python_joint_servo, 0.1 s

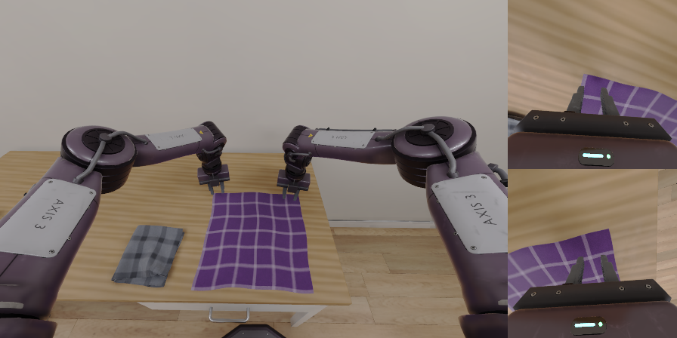R joints 96 14 -127 64 -59 20 -25, 590 -142 868, -1 0 -100, -21 -98 0, 31. L joints 92 10 -126 51 -62 24 -32, 620 147 866, -1 0 -100, 20 -98 0, 31. Torso joints 764. Base. Head 0 45. Camera 139 0 1477, 70 0 -71, 0 -100 0
right.servo_j([1.668, 0.251, -2.215, 1.120, -1.036, 0.344, -0.429])
right.gripper.move(0.031)
left.servo_j([1.604, 0.166, -2.206, 0.883, -1.078, 0.411, -0.559])
left.gripper.move(0.031)
torso.move(0.764)
base.move(0.000, 0.000, 0.000)
head.move(-0.002, 0.786)

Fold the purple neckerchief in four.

right.servo_j([1.597, 0.193, -2.202, 0.918, -1.058, 0.381, -0.671])
left.servo_j([1.559, 0.119, -2.203, 0.765, -1.089, 0.429, -0.742])
torso.move(0.765)
head.move(-0.001, 0.786)
